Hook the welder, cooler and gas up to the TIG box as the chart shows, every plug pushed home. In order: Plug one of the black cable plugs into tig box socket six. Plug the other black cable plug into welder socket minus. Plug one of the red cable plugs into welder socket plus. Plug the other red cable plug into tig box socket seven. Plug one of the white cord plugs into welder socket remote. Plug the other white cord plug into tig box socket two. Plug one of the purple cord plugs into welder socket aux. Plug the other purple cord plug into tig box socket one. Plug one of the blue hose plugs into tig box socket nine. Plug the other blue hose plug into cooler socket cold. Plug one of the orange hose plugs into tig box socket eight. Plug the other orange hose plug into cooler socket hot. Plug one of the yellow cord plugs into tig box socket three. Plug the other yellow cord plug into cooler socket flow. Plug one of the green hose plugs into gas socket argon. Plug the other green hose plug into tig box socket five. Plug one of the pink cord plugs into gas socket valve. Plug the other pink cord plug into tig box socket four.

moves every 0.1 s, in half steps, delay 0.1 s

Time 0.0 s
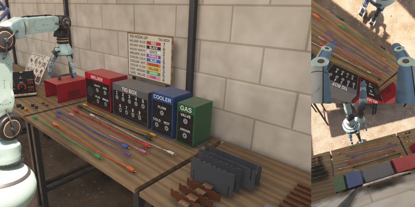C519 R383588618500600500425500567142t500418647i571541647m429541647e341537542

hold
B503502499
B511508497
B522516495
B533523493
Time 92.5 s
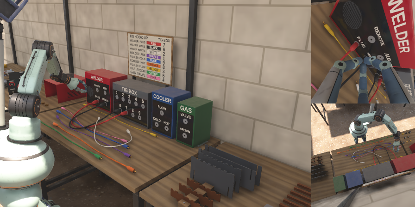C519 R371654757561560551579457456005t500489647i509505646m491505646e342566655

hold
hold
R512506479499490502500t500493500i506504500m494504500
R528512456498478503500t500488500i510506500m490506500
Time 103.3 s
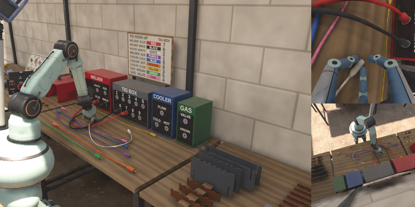C519 R392691714500574567587467537027t500479646i518511646m480511646e378564642

R507500473m502499500
R506502475
R504506483
R502510494
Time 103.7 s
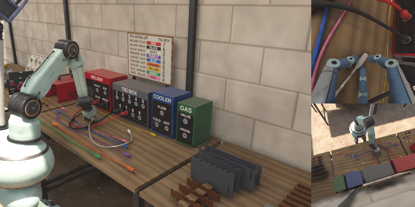C519 R394691708500574567587467537028t500478646i519511646m480511646e380562640

R500512500
R499512502
hold
hold
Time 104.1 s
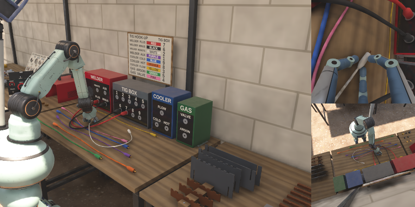C519 R394693708500574567587467537027t500479646i519511646m481511646e381564641

hold
Rt500498501
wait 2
R505504496500492500500m500500501
R509504494500484500500
R508504496498484499500t500497502
R504504498498488499500
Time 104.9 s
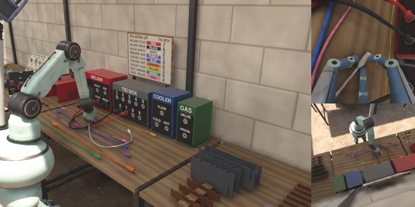C519 R394693707496574567585467542026t500479646i519511646m482511647e383565640

R503506500500492500500t500496502
hold
R501506498
Rt500495501
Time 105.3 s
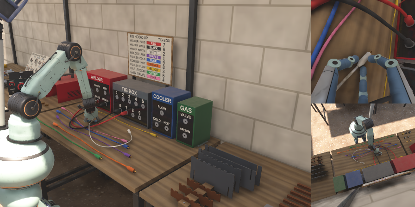C519 R395693707492574567582467547026t500480646i519511646m482511647e384565640

Rt500504501i496497500m505496500
R501510498t500509501i491494501m509494500
R501514498t500502499i498499499m503498498
R502512501t500506497i491495496m509494495
R502512501t500509495i486492492m513491492
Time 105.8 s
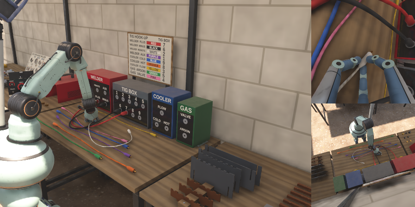C519 R395694707492574567582467547015t500486647i515509647m487508647e384566640

Rm514491493
Rt500507497i488493494m511494494
R502510501t500507497i487493494m511493494
Rt500508497i485492493m512492493
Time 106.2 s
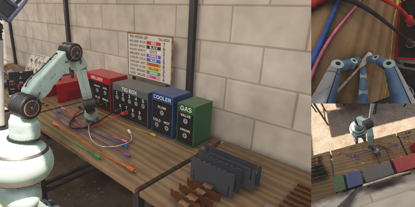C519 R395694707492574567582466547014t500487645i516509646m488508646e385566640

R502500501t500509496i484491492m513491492
R501488498
R501470491
R500456486t500510495i488494493m513491492
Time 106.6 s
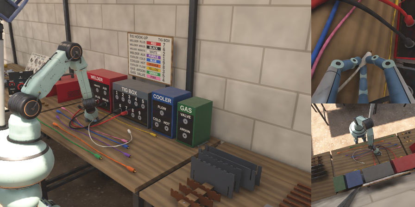C519 R395693707492574567582466547012t500487646i513507646m488507646e384565640

R502446484t500507497i497499499m509494495
R500448486m509493495
R500470493
Rt500507496
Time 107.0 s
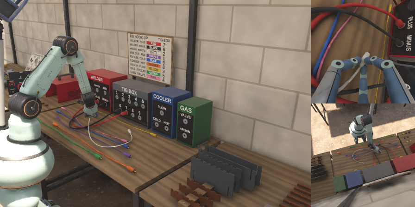C519 R395682704492574567582466547010t500487646i511506645m489507646e380556633

R500500500
Rm508492494
hold
hold
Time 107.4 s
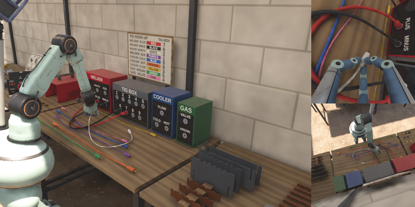C519 R395681703492574567582466547010t500487645i511506645m489507646e380555632

hold
R498474499500502500500i497499499m508491495
R493446503503508500500
R477430525510518500500
